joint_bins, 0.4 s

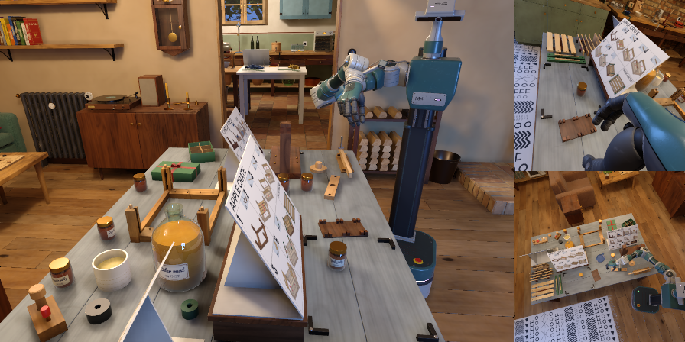R joints 65 50 -41 104 57 -84 57, 615 -191 334, 11 32 -94, 98 -21 5, 42, tips 15 18 124, 24 75 125, 6 75 125, -10 40 66, -21 40 59. Torso joints 687. Base. Camera 1817 10 656, -82 -41 -40, -44 90 -1

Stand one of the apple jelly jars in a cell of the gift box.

128 128 128 128 128 128 128 111 128 128 128 128 128 128 128 128 128 128 128 128 128 128 128 128 197 152 127
